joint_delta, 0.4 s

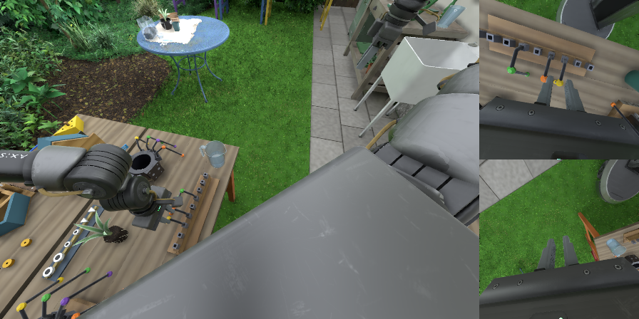R joints -15 129 -17 77 -55 49 -119, 395 -704 426, 12 7 -99, -53 84 0, 16. L joints 95 12 -115 131 -64 -11 -107, 342 102 168, -3 -6 -100, -74 67 -2, 24. Torso joints 835. Base. Camera 110 -36 717, 46 -28 -84, -51 -86 0

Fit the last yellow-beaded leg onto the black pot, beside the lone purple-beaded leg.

R501500500502499499501500 L486439496517482479548500 B500500500
